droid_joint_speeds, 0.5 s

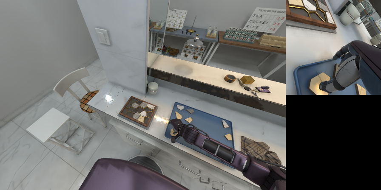R joints 46 44 -91 114 15 -49 54, 400 -58 53, 4 -2 -100, 79 61 2, 39, tips 13 4 104, 12 74 105, 5 37 62, -8 34 55, -18 33 50. Torso joints 823. Base. Camera 119 28 687, 56 25 -79, 41 -91 0

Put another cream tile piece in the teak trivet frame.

[-0.11, 0.10, 0.04, -0.01, -0.08, 0.11, 0.08, 0.51, 0.000, 0.000, 0.000, 0.000, 0.000, 0.000, 0.000, 0.000, 0.000, 0.000, 0.000, 0.000, 0.000, 0.000, 0.000, 0.000, 0.000, 0.000, 0.000]
